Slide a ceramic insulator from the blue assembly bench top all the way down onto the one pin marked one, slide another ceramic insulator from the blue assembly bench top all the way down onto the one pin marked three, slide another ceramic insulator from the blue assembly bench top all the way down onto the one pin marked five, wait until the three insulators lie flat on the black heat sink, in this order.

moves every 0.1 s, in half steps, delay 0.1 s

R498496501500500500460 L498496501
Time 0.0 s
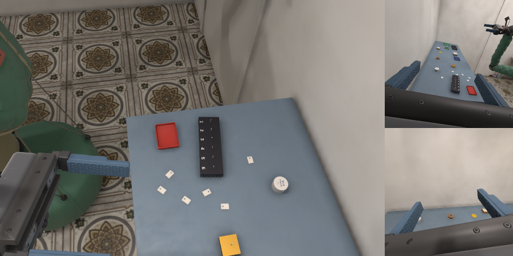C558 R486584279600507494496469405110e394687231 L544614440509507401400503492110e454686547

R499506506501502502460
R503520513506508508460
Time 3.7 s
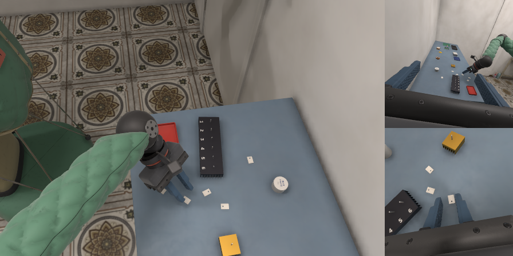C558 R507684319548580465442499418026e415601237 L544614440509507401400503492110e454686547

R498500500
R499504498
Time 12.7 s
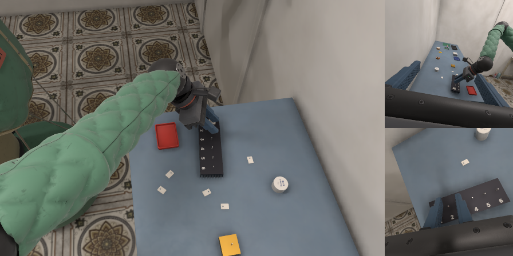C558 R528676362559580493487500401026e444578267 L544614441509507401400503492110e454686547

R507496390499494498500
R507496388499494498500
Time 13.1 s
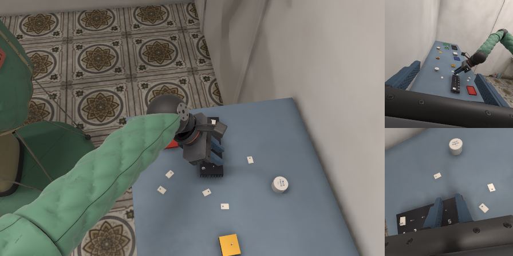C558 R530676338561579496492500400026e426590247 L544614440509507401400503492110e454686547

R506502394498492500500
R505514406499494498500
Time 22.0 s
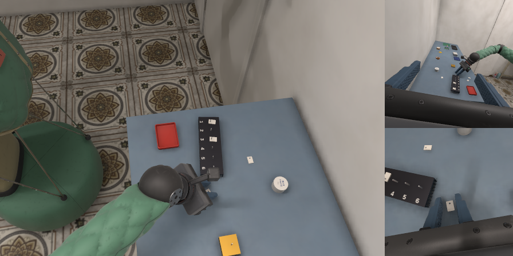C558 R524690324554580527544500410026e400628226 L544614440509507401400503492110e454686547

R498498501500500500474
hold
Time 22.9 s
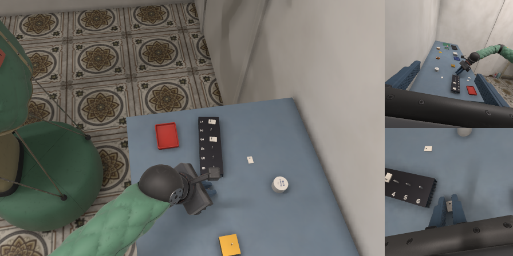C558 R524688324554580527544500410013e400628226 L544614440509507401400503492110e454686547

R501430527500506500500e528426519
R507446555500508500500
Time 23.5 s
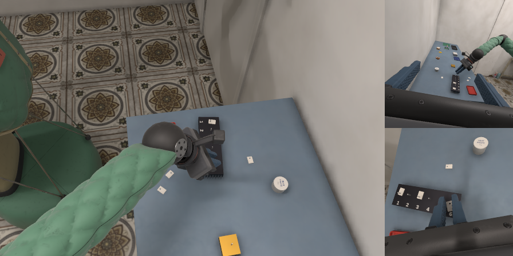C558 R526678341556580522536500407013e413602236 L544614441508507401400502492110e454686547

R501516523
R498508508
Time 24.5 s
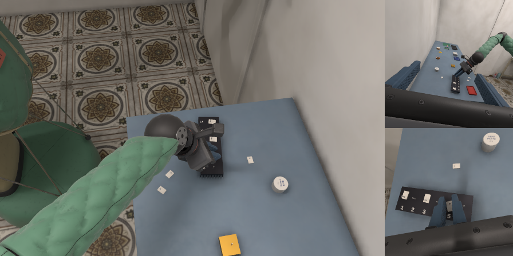C558 R527681346557579521534500406013e420597241 L544614440509507401400503492110e454686547

R498502501
R498502501
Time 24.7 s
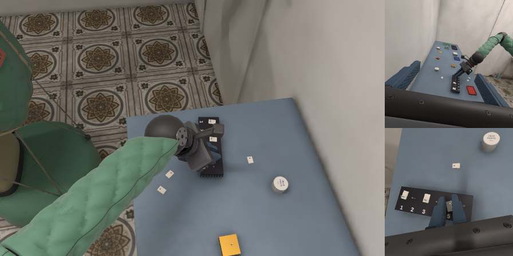C558 R527681346557579521534500406013e420597241 L544614440509507401400503492110e454686547

R498502501
R498502501
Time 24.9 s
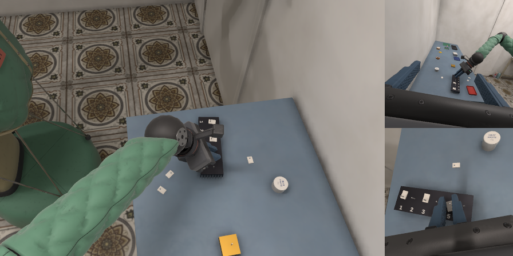C558 R527682346557579521534500406013e420597241 L544614440509507401400503492110e454686547

R498502501
R498504500
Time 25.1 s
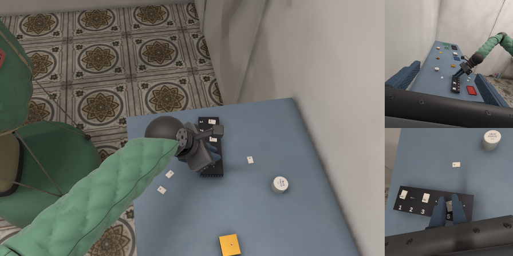C558 R527682346557579521534500406013e421597241 L544614440509507401400503492110e454686547

R498506500
R498506501
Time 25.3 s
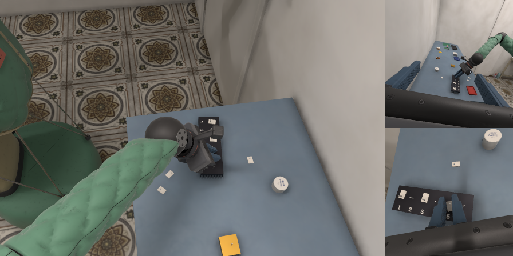C558 R527683346557579521534500406013e421597241 L544614440509507401400503492110e454686547

R498506501
R498504501
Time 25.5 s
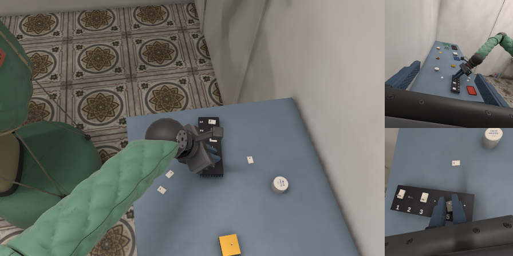C558 R527684346557579521534500406013e421598241 L544614440509507401400503492110e454686547

hold
hold
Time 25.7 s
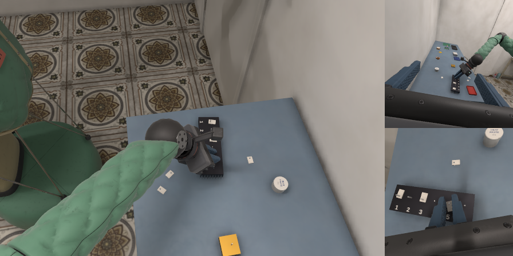C558 R527685346557579521534500406013e422598241 L544614440509507401400503492110e454686547

hold
R498496501500500500514
R498496501500500500507
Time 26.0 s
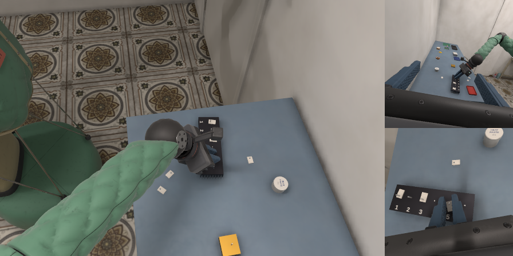C558 R527685346557579521534500406013e422598241 L544614440509507401400503492110e454686547

hold
hold
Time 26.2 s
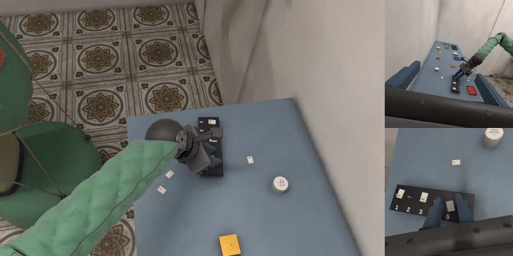C558 R527685346557579521534500406022e422598241 L544614440509507401400503492110e454686547

R498494500
R498482500
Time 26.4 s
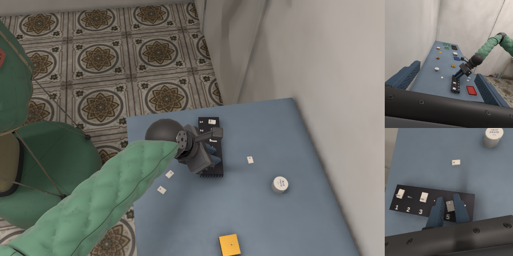C558 R527685346557579521534500406020e422598241 L544614440509507401400503492110e454686547

R496464501500500500530
R488440499
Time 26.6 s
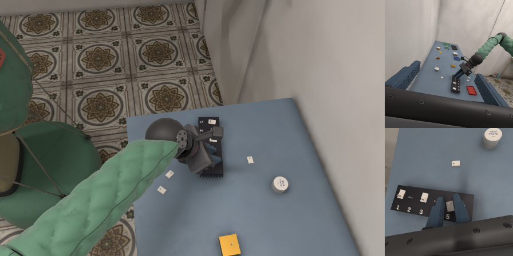C558 R527683346557579521534500406020e421598241 L544614440509507401400503492110e454686547

R477424494
R458416486
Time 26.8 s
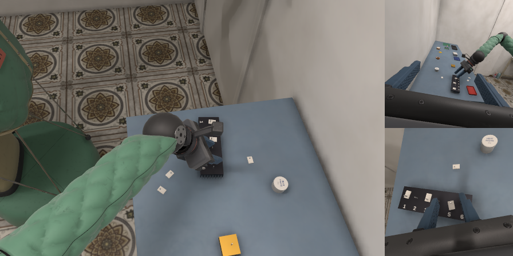C558 R526676345557579521534500406049e419597240 L544614440509507401400503492110e454686547

R441422481
R439432481
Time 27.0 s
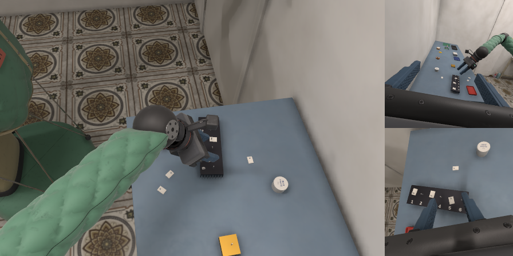C558 R521668344557579521534500406050e413598237 L544614440509507401400503492110e454686547

R449446483
R464462489
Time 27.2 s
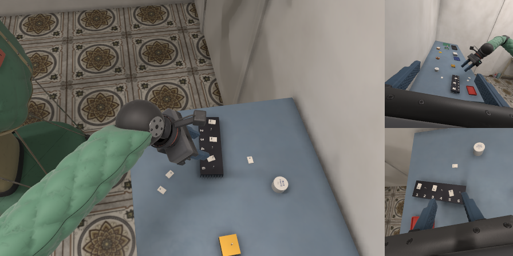C558 R515661342557579521534501406050e405602233 L544613440509507401400503492110e454686547

R475476494
R484488496
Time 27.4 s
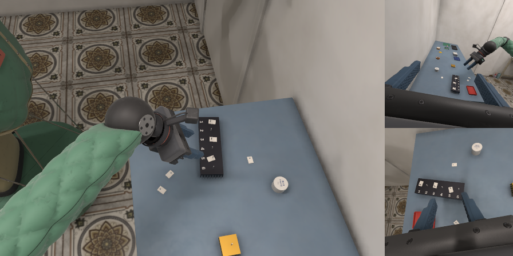C558 R512658340557579521534501406050e402606231 L544614440509507401400503492110e454686547

hold
hold
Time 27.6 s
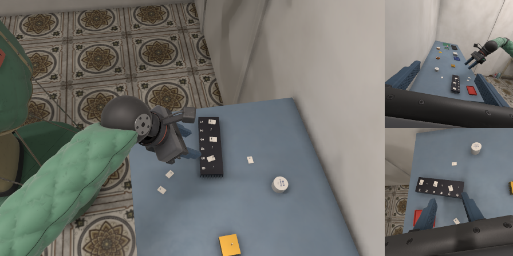C558 R511658340557579521534500406050e401608230 L544614440509507401400503492110e454686547

R498496501
hold
hold
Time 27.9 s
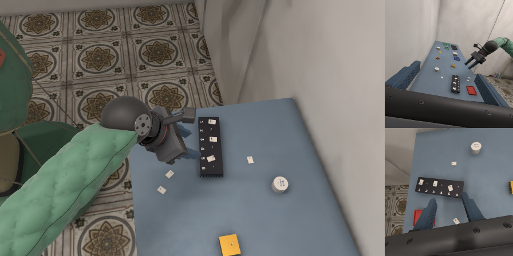C558 R511658340557579521534500406050e400608230 L544614440509507401400503492110e454686547

hold
hold
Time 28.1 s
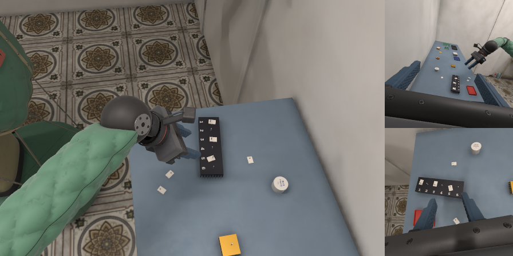C558 R511657340557579521534500406050e400608230 L544614440509507401400503492110e454686547

hold
hold
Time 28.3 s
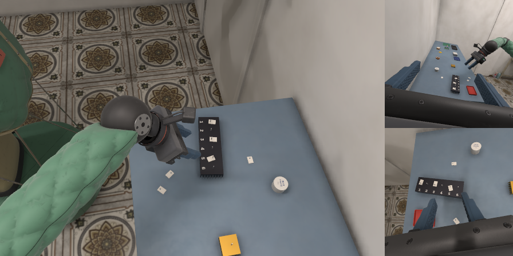C558 R511657340557579521534500406050e400608230 L544614440509507401400503492110e454686547

hold
hold
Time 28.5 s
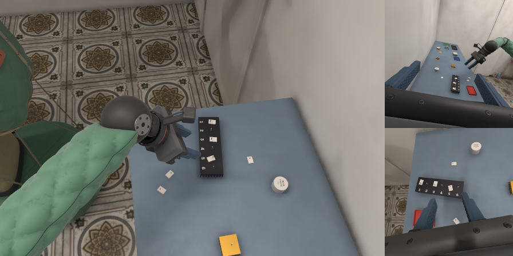C558 R511657340557579521534500406050e400608230 L544614440509507401400503492110e454686547

hold
hold
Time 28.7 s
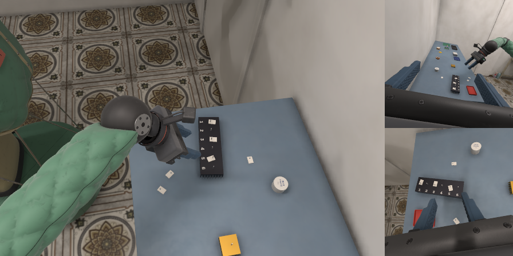C558 R511657340557579521534500406050e400608230 L544614440509507401400503492110e454686547

done
